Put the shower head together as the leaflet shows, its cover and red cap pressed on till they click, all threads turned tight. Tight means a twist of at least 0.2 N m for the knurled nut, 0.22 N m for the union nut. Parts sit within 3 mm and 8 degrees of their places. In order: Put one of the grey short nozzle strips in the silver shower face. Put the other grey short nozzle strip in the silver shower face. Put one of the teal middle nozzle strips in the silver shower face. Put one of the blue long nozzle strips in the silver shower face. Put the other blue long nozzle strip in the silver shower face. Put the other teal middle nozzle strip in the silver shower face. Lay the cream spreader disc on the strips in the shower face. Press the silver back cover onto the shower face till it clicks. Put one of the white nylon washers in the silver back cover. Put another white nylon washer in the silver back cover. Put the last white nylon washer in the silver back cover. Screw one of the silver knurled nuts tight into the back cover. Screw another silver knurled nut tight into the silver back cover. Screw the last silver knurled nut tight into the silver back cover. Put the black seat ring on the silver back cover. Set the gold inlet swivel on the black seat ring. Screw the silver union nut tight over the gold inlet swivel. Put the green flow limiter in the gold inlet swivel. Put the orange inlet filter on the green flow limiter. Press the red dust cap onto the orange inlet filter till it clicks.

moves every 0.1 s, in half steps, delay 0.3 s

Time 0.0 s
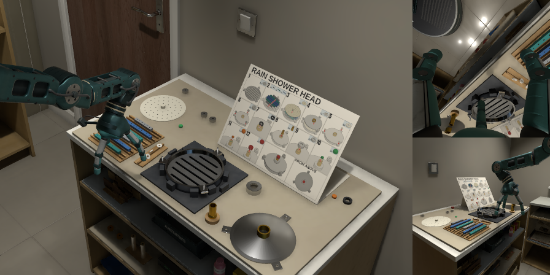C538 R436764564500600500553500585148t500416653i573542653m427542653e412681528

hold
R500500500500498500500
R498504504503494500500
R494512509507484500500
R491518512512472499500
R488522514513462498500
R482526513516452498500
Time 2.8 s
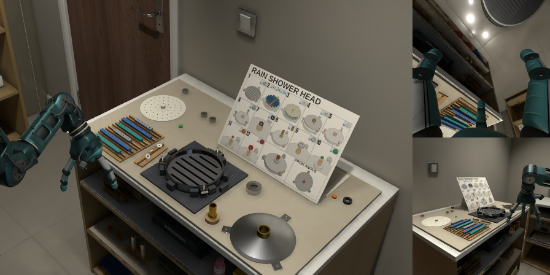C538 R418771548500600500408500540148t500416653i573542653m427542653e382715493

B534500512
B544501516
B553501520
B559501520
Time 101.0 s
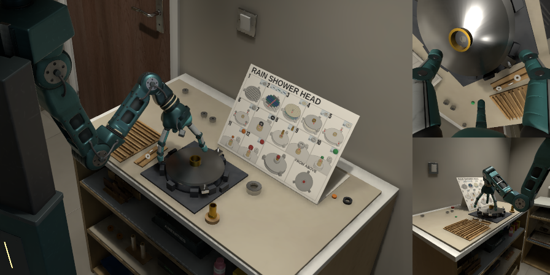C538 R483770588510599505404508527148t500416653i572542653m428542653e421748550

R488490514499482498500t500514500i493496500m507496500
R483492518500476500500i490494500m510494500
R482496519498474501500t500509500i490494500m509495500
R478498521497472500500t500505500i490494500m509495500
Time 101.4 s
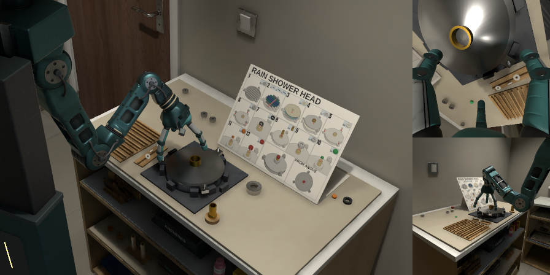C538 R482768589510599505403509521142t500422653i569540653m430540653e421748550

R478498521499472498500t500505500i490494500m509495500
R478498521499470498500t500505500i490494500m509495500
R478500521500470500500t500506500i490494500m509495500
R478500521500470500500t500507500i490494500m509495500
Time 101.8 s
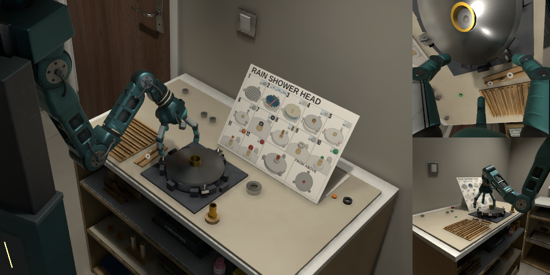C538 R478768594509599506400509500117t500432653i557533653m442533653e419749549

R480500523500470500500t500507500i490494500m509495500
R480502523499470498500t500508500i490494499m510494500
R478502521499472498500t500508500i490494494m510494498
R478504521500472500500t500508500i490494489m510494493
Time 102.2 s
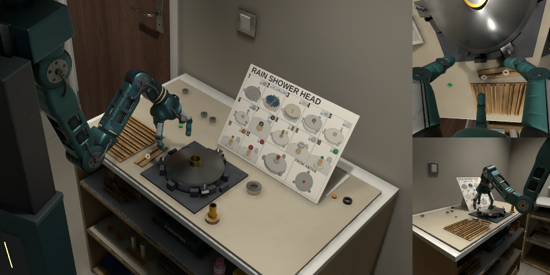C538 R473768599508599507404510474091t500441653i543525653m454527653e417749548

R478508521500470500500t500508500i489494486m510494489
R480518520499472498500t500511496i490494490m511494486
R483524518499476498500t500512491i491495494m510494490
R485532514500480500500t500512488i492496498m509495494
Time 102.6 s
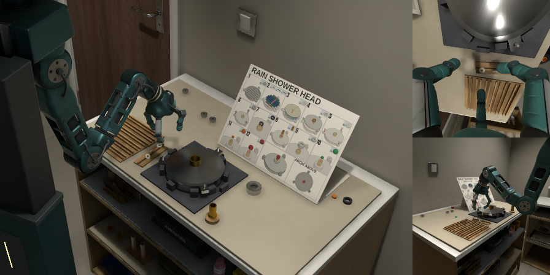C538 R468769603507599508411510456067t500450653i531518642m466520647e415750547

R488538511500486500500t500512488m507496498
R494538505500492500500t500510492
R498532501t500508496
R500518500t500506499
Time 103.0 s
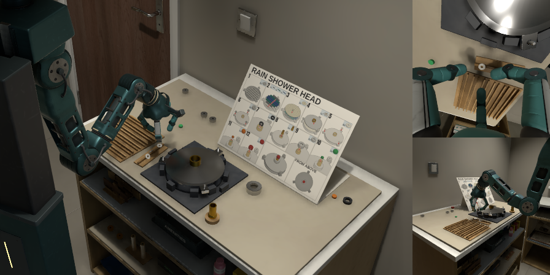C538 R465776607507599508419510443040t500466641i521512637m477513637e412751545

Rt500505500
Rt500499500i491495495m509495495
R502500499t500502500i500500499m501500500
R502502499i501501501
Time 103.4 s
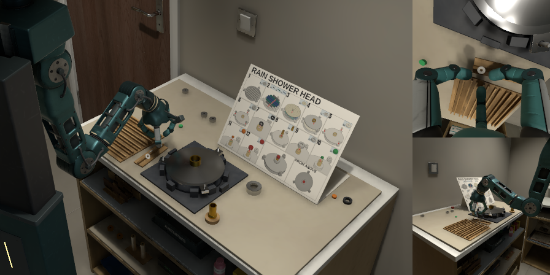C538 R465780607506599508419510442031t500476637i520512637m480512636e411751543

R501512502
R502524503500502500500
R502532503
R500532503
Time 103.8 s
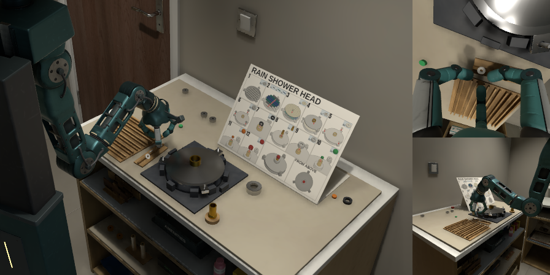C538 R465781607506599508419510442028t500477637i519511636m481511636e411751543

R498526501
R500518500
hold
R500502500
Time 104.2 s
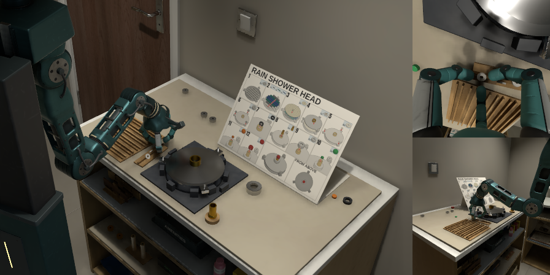C538 R465788608506599508419510442029t500477637i520511637m480511636e410751542

hold
hold
Rt500505500i495497500m504498501
hold
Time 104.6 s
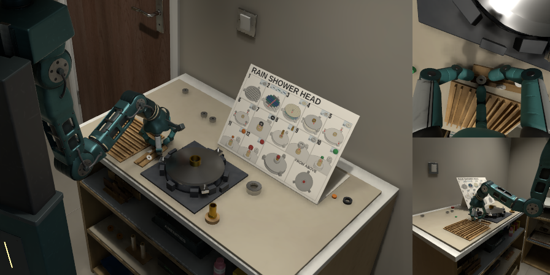C538 R465789608507599508419510442029t500477637i520511637m480511636e410751541

Rt500505500m504498500
Rt500504500i495497500m505497500
Rt500504500i495497500m505497500
Ri495497500m505497500
Rt500504500i500500499m505497499
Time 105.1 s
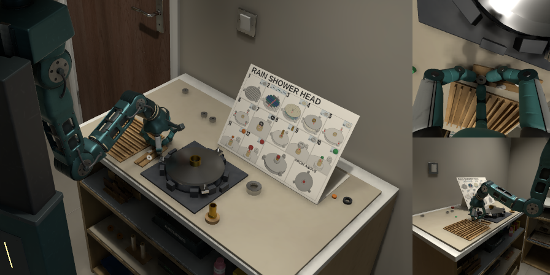C538 R465789608507599508419510442018t500483637i515508637m485509637e410751541

Rt500500499i497498497m503498498
Rt500502498i494497495m504498496
hold
Rt500501499i495497497m502499498
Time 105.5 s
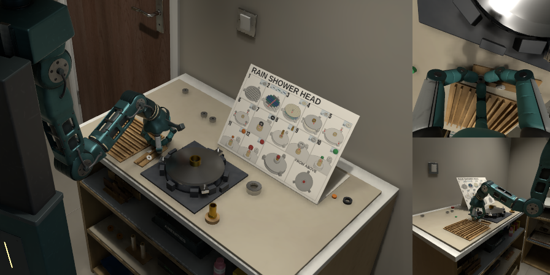C538 R465788608507599508419510442013t500485637i513508638m488507638e410751541

Rm503499498
Rt500502498i495497497
hold
hold
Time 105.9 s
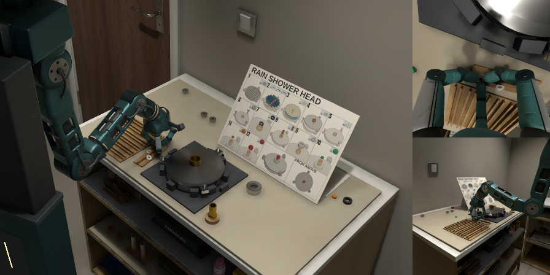C538 R465788607507599508419510442012t500485636i513507637m489507636e410751541

hold
R503482500500502500500
R507466500500506500500i496497497
R525464494500518500500t500502499i497498498m501499500
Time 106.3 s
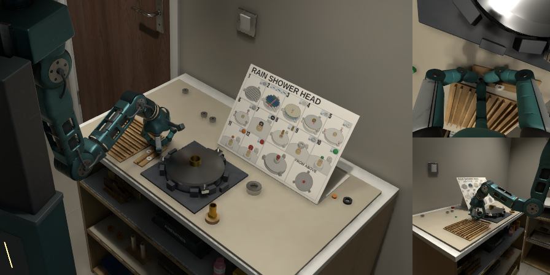C538 R465789607507599508419510442012t500485636i512507636m489507635e410751541

R542474489500532503500i497497498
R549482488500538503500i497497498m501499500
R550486490498538501500i498497498
R548486491497536500500
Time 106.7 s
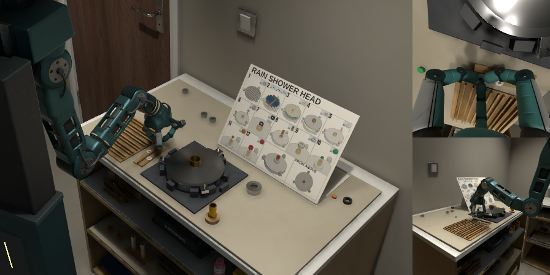C538 R469782606507599508414510451012t500484636i512507636m488507636e413750545

R547488490498536501500
R548490487500538500500
R548490487499538498500
R549488488499538498500i498498499
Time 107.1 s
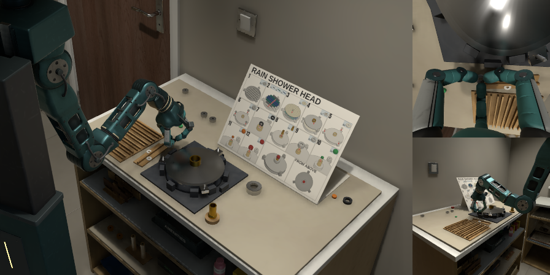C538 R480779604507600505403508477012t500484636i512507636m488507636e420748551

R549488488500536500500i498498499
R549490488500536500500i498498499m501498499
R547490490499536498500i498497499m501498499
R547488490499538498500i498497499m501498499
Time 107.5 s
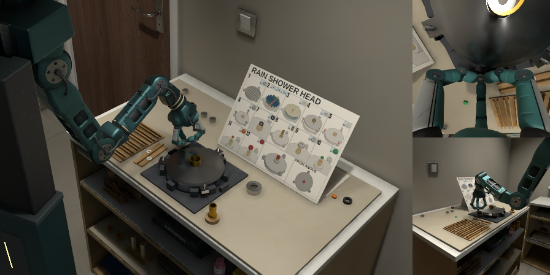C538 R492777601508600503401508509012t500484636i512507637m488507636e427745557

R549488488499538498500i499497498m501498499
R549490488499536498500i499497498m501498499
R546492488499536498500i499497498m501498499
R546494488500538497500i499497499m501498499
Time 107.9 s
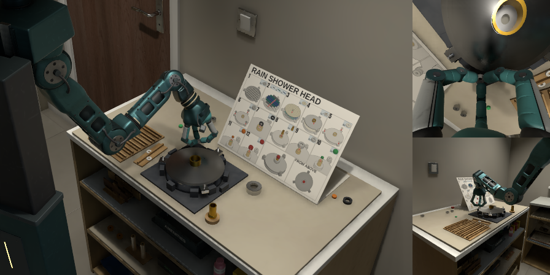C538 R501775598509600500406508534012t500484636i511507637m488507636e435740562

R544498489500536497500i499497499m501498499
R532512493499524498500i499497499m501498499
R518524497499512498500i499497498m501498499
R506518498i499497498m501498499
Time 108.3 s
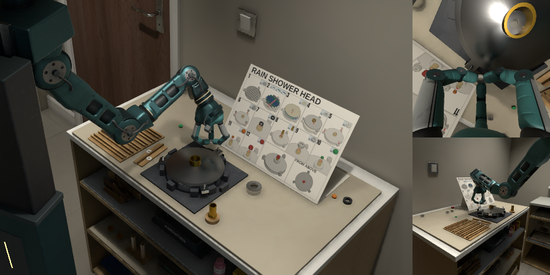C538 R512773596510599497420510559012t500484636i512507637m488507637e444734567

Ri499497498m501498499
R500500500500500500500i499498499m501498499
R500500500i499498499m501498499
Ri499498499m501498499
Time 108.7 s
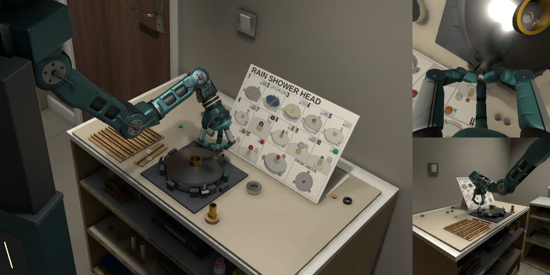C538 R515777595510599496425510565012t500484636i512507636m488507637e446732567

R498504501i499498499m501498499
R498508501i499498499m501498499
R497508502i499498499m501498499
R497506502i499498499m501498499
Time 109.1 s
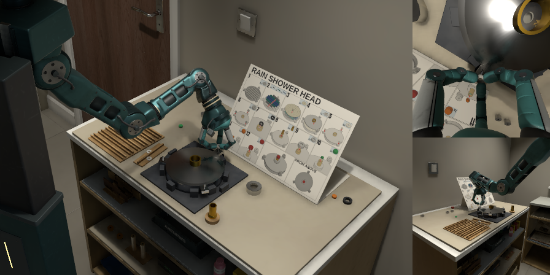C538 R515777595510599496425510566012t500484636i512507636m488507637e446732567

Ri499498499m501498499
R499502498i499498499m501498499
R500502497i499498499m501498499
R503500498i499498499m501498499
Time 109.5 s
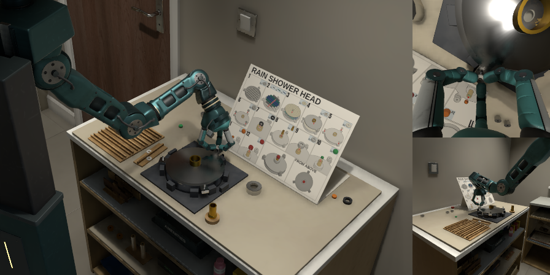C538 R515778595510599496425510566012t500484636i512507636m488507637e445732567

R503500500i499498499m501498499
R502500503i499498499m501497499
R500500503t500502498i499498499m501497499
R498500501i499498499m501498499
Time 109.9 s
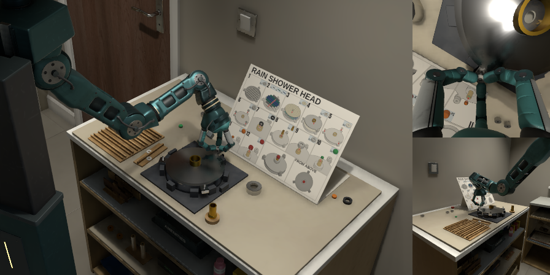C538 R515779595510599496425510565012t500485636i512507636m488507637e446732567

R498502501i499498499m501498499
R500504500i499498499m501498499
R502504499i499498499m501498499
R502506499i499497499m501498499
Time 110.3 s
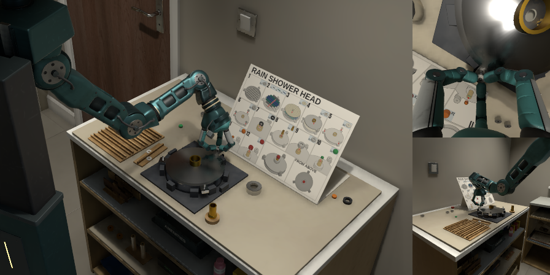C538 R515779595510599496425510566012t500484636i512507637m488507637e445732567

Ri499498499m501498499
Ri499497499m501498499
Ri499497499m501498499
Ri499497499m501498499
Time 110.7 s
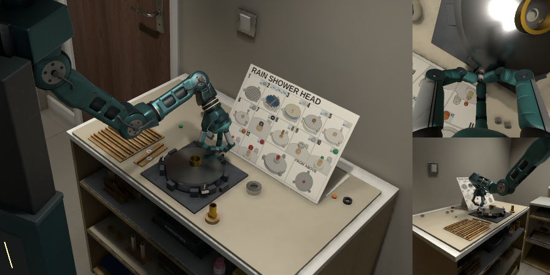C538 R515780595510599496425510566012t500484635i512507637m488507637e446732567

Rt500502499i499498499m501498499
Rt500501500i500499500m500499500
Rt500499500i501500500m499500500
Rt500498500i501501500m499501500
Rt500497500i502501500m498501500
Rt500494500i506504500m494504500
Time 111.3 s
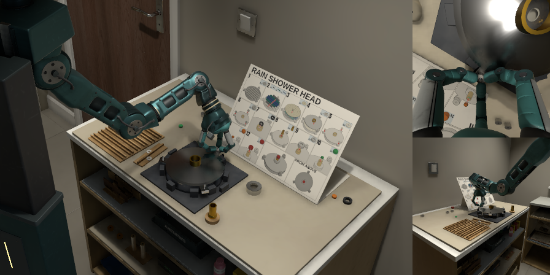C538 R515780595510599496425510566012t500484636i512507637m488507637e446732567

Rt500493501i508505500m492505500
Rt500495501
hold
hold
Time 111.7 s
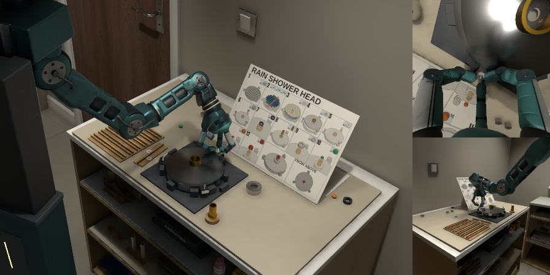C538 R515780595510599496425510566021t500480636i516509637m485509636e446732567

hold
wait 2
R500490500e499490498
R500474500e499474498
R500458500e500462500
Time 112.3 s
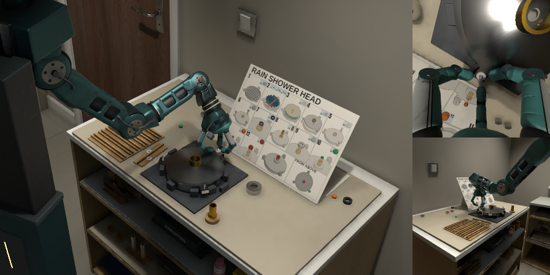C538 R515780595510599496425510566031t500476637i521512637m479512637e446732567

R499450498e500460500
R499452498e500460500
R500458500e500460500
R500470500e499462498
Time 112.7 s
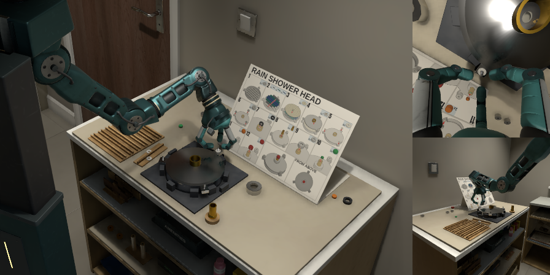C538 R515773595510599496425510565032t500476637i521512637m479512637e446725567

R498486501e499472498
hold
hold
hold
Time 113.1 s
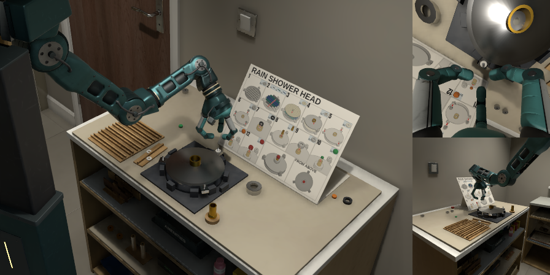C538 R515765595510599496425510566032t500476637i521512637m479512637e445717567

hold
R486500501501498502500t500499500i501501500m499501500
R467504502501494504500t500493500i506503500m494503500
R442508503502490506500t500489503i511506505m489506505
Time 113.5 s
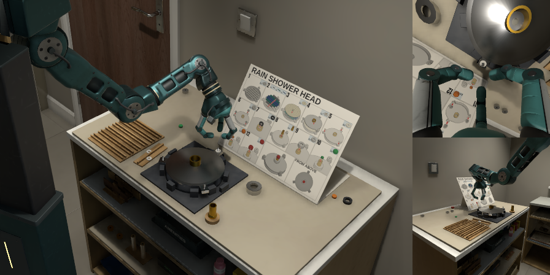C538 R515765595510599496425510566032t500476637i521512637m479512637e445717567

R424512505502486509500t500486510i514508513m486508513
R410514507503484510500t500485515i515509515m485509515
R406514508504484512500t500489511
R405514506504484515500
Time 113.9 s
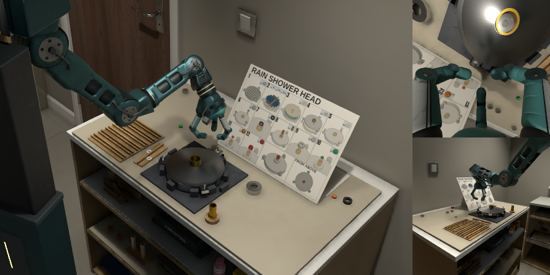C538 R506766596507600498421507561048t500468639i528516640m472516639e438723564

R408514507504484515500
R406516508504482512500
R406516508506482511500t500498500
R408514507507484512500
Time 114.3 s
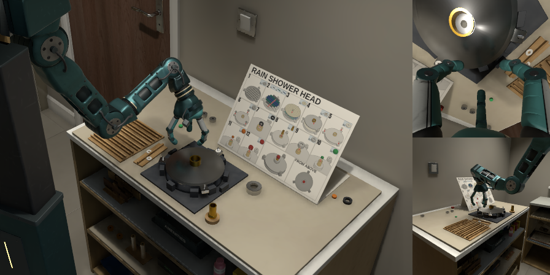C538 R485769598498600500414498551076t500455652i541524653m459524652e427729559

R409516505507484512500
R416520505506486511500
R429522505504488509500
R458526504502492506500
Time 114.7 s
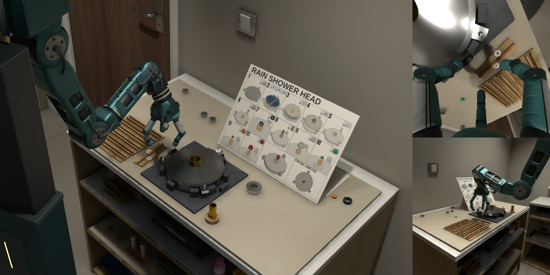C538 R464773599490599504409489539077t500453652i541524653m459524653e416734552

R486528501
R498520501
R500506500501500502500
R500500500
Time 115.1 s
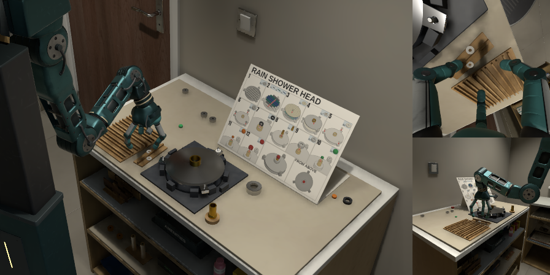C538 R451778600484599505407483532077t500453652i541524653m459524653e412735547

hold
R500502500
R500508500
R498516501
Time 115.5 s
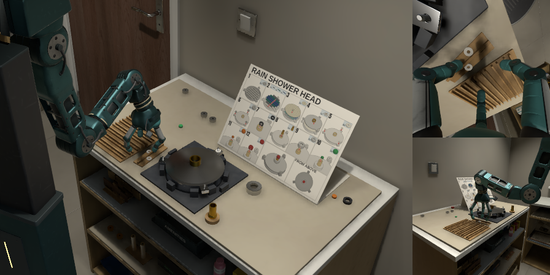C538 R451780600484598506407483532077t500453652i541524653m459524653e412735547

R498518501
R498514501
R494508505
R489502508
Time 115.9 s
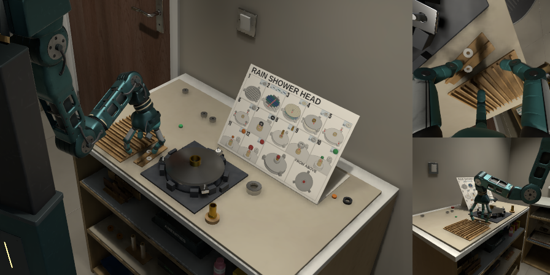C538 R451782601483598506407483532077t500453652i541524653m459524653e412735547

R489500508
R489500508
R487500510
R489498508
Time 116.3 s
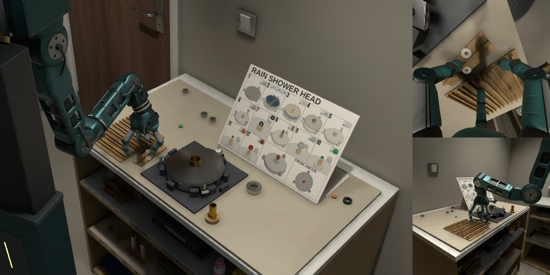C538 R449784602484598506407483532078t500453652i541524653m459524653e411735547

R495490504
R500482500
R502480499
R503482498
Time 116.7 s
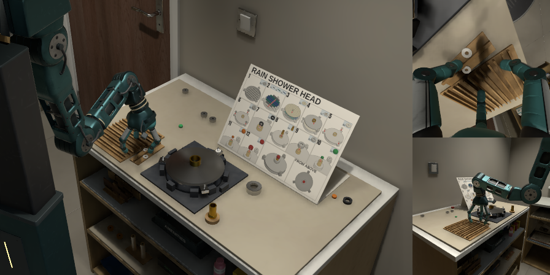C538 R447783604484599506407483532078t500453652i541524653m459524653e411735548

R502488499
hold
R500500500
hold
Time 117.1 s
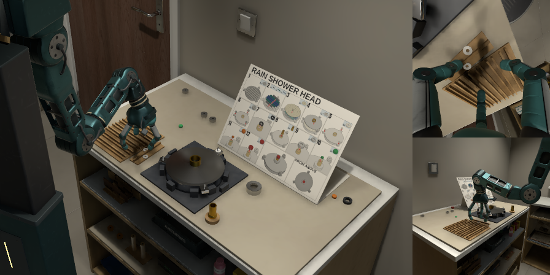C538 R447779603484598506407483532078t500453652i541524653m459524653e411735548

R499500498
R490500487
R482500476
R484508475
R488516484
R494512492
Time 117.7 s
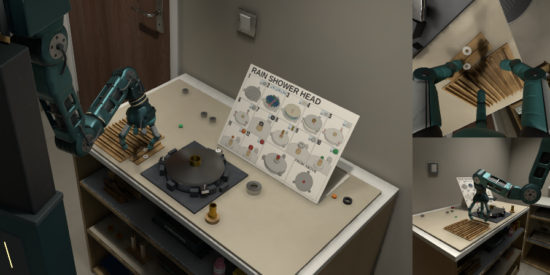C538 R446779601484598506407483532078t500453652i541524653m459524653e410736545

hold
hold
R500510500
R500520500
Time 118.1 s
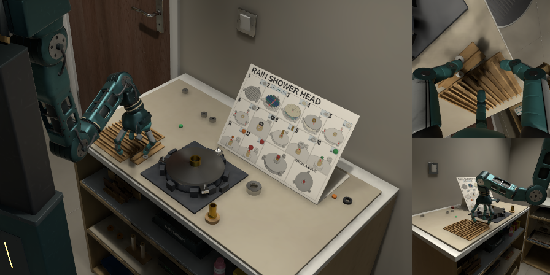C538 R444781598484598506407483531078t500453652i541524653m459524653e409736543

hold
R500504500
R505504496t500499501
R511504492
